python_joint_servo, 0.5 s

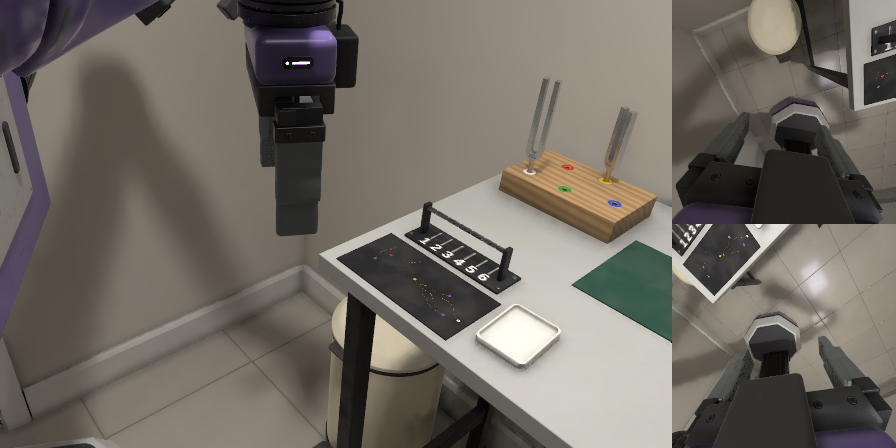R joints 151 44 63 110 -7 -117 96, 392 -163 966, 0 0 -100, 0 -100 0, 94. L joints 152 40 41 107 -20 -96 72, 459 209 881, 0 0 -100, 0 -100 0, 94. Torso joints 519. Base. Camera 338 -558 1186, 20 82 -54, 98 -21 5
right.servo_j([2.632, 0.772, 1.095, 1.914, -0.114, -2.039, 1.675])
right.gripper.move(0.094)
left.servo_j([2.659, 0.702, 0.713, 1.871, -0.342, -1.667, 1.249])
left.gripper.move(0.094)
torso.move(0.519)
base.move(0.000, 0.000, 0.000)

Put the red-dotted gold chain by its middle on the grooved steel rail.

right.servo_j([2.626, 0.768, 1.094, 1.908, -0.118, -2.037, 1.671])
left.servo_j([2.651, 0.698, 0.713, 1.863, -0.343, -1.666, 1.245])
base.move(0.024, 0.000, 0.000)
